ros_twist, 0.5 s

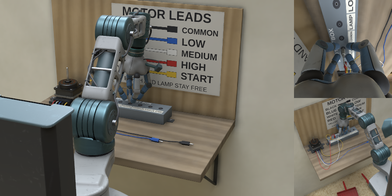R 672 145 72, 1 11 -99, -62 78 8, 33, tips 0 -26 158, 27 0 158, 0 25 157, -25 0 157. Camera -833 -554 719, 86 36 -37, 39 -92 0

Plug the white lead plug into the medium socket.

twist: {linear: {x: -0.002, y: 0.007, z: 0.001}, angular: {x: -0.17, y: 0.03, z: 0.00}}
gripper: {position: 0.031}
thumb: {thumb_x: 0.000, thumb_y: 0.002, thumb_z: 0.000}
index: {index_x: 0.000, index_y: 0.000, index_z: 0.000}
middle: {middle_x: 0.000, middle_y: -0.002, middle_z: 0.000}
ring: {ring_x: 0.000, ring_y: 0.000, ring_z: 0.000}
